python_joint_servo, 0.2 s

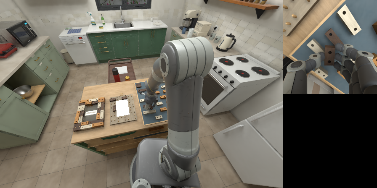R joints -22 23 -7 127 -7 33 36, 471 102 83, 3 -3 -100, 86 -51 4, 24, tips 0 -25 176, 30 22 178, 0 22 178, -30 22 178. Torso joints 831. Base. Camera 16 160 814, 63 3 -78, 4 -100 0
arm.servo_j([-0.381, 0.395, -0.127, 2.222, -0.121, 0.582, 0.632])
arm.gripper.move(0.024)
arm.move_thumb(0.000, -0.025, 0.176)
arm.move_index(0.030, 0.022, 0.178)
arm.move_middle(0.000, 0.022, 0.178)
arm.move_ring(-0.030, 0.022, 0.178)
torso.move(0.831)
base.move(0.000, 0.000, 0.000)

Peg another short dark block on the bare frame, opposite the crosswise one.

arm.servo_j([-0.493, 0.426, -0.159, 2.170, -0.094, 0.618, 0.835])
arm.gripper.move(0.009)
arm.move_thumb(0.000, -0.017, 0.174)
arm.move_index(0.030, 0.018, 0.177)
arm.move_middle(0.000, 0.018, 0.177)
arm.move_ring(-0.030, 0.018, 0.177)
